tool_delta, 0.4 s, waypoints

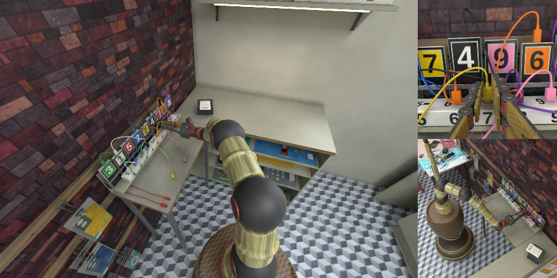R -269 648 750, -95 -1 30, 30 -1 95, 15. Base. Camera 763, 0 72 70, 100 0 0

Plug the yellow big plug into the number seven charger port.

R489499499500498500493 B500500500
